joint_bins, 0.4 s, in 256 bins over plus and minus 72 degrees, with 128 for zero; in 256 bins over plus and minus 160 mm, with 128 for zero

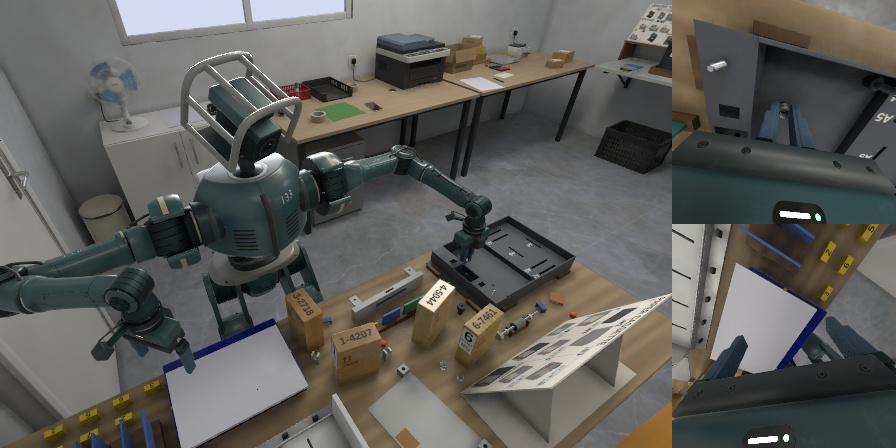R joints 117 83 -99 135 -75 100 -78, 295 -312 987, 0 0 -100, -76 -65 0, 110. L joints 115 105 -124 92 83 -79 -11, 282 609 813, 1 0 -100, 1 100 0, 15. Torso joints 339. Base. Camera 865 -221 1673, -69 39 -61, 51 86 -2

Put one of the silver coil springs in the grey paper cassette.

128 128 128 128 128 128 128 255 127 127 126 127 129 131 128 29 128 128 128 128
